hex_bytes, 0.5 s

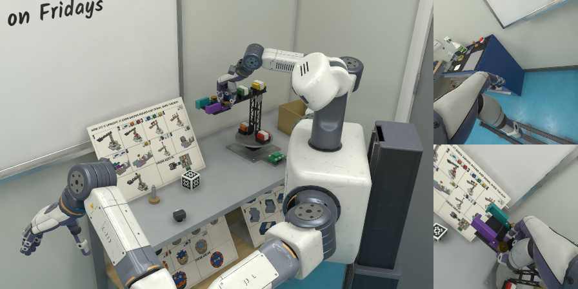R 45 745 1681, 0 100 -1, -78 1 63, 14, tips 16 27 125, 15 67 125, 7 45 69, -10 41 62, -21 41 56. L -332 707 813, 0 100 0, 98 0 -19, 96, tips 15 12 123, 21 -106 124, 4 -106 125, -13 -107 122, -28 -104 102. Base. Camera 1039, 1 48 87, 100 -1 0

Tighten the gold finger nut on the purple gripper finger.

800800800800800800FB473C8967FF8C9782803800800800800800800800800800800800800800800800000800800800800800800800800800800800800800800800800800800
